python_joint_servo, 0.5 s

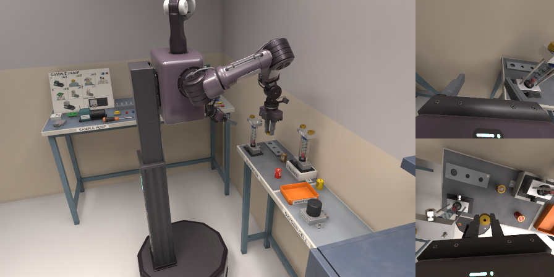R joints 115 16 -127 101 -56 18 -24, 467 -67 158, 0 -1 -100, 28 -96 1, 23. L joints 29 62 -109 136 85 -42 23, 376 205 125, 87 2 -50, 2 -100 0, 92. Torso joints 791. Base. Camera -212 -1219 805, 27 85 -46, 95 -31 -2
right.servo_j([2.006, 0.271, -2.222, 1.757, -0.985, 0.315, -0.417])
right.gripper.move(0.023)
left.servo_j([0.499, 1.080, -1.903, 2.368, 1.475, -0.739, 0.407])
left.gripper.move(0.092)
torso.move(0.791)
base.move(0.000, 0.000, 0.000)

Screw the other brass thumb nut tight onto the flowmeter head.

right.servo_j([2.180, 0.167, -2.280, 1.796, -0.871, 0.462, -1.214])
right.gripper.move(0.020)
left.servo_j([0.499, 1.079, -1.903, 2.364, 1.474, -0.738, 0.410])
torso.move(0.792)
